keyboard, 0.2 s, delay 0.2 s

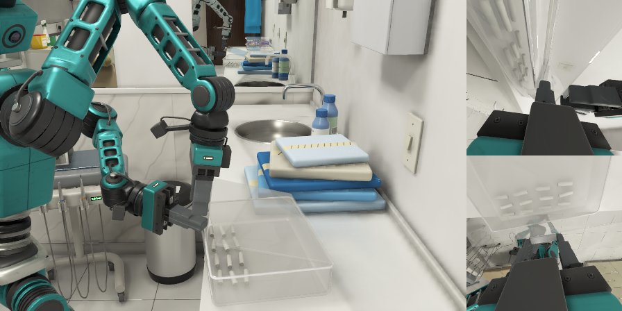R -69 365 722, -15 99 -2, 15 0 -99, 50. L -71 420 734, 89 15 -43, 14 -99 -7, 0. Camera 1362, 0 35 94, 100 1 0

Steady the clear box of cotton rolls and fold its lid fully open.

R> d8 r19 w1 i1 l3 x2 L> d1 f5
